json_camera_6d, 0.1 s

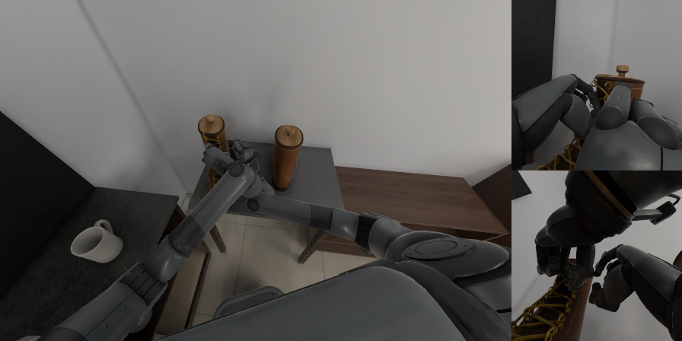R -95 -91 646, -67 -59 46, 17 -72 -67, 3, tips 18 33 108, 25 60 108, 6 44 75, -13 40 67. L -153 -77 648, -27 -32 91, 84 39 38, 0, tips 17 -39 108, 24 -50 109, 6 -44 68, -13 -41 60. Base. Camera 629, 0 -65 -76
{"right": {"position": [-0.095, -0.091, 0.646], "rotation": [-0.725, 0.368, -0.582, 0.172, -0.722, -0.670], "gripper": 0.003, "thumb": [0.018, 0.033, 0.108], "index": [0.025, 0.060, 0.108], "middle": [0.006, 0.044, 0.075], "ring": [-0.013, 0.040, 0.067]}, "left": {"position": [-0.153, -0.077, 0.648], "rotation": [0.479, -0.863, -0.163, 0.837, 0.392, 0.383], "gripper": 0.000, "thumb": [0.017, -0.039, 0.108], "index": [0.024, -0.050, 0.109], "middle": [0.006, -0.044, 0.068], "ring": [-0.013, -0.041, 0.060]}, "base": [0.000, 0.000, 0.000]}

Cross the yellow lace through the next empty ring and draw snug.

{"right": {"position": [-0.100, -0.092, 0.647], "rotation": [-0.715, 0.392, -0.579, 0.161, -0.713, -0.682], "gripper": 0.000, "thumb": [0.018, 0.036, 0.106], "index": [0.025, 0.058, 0.107], "middle": [0.006, 0.044, 0.073], "ring": [-0.013, 0.040, 0.065]}, "left": {"position": [-0.153, -0.077, 0.649], "rotation": [0.480, -0.863, -0.162, 0.836, 0.393, 0.382], "gripper": 0.000, "thumb": [0.018, -0.042, 0.106], "index": [0.024, -0.047, 0.108], "middle": [0.006, -0.044, 0.068], "ring": [-0.013, -0.041, 0.061]}, "base": [0.000, 0.000, 0.000]}
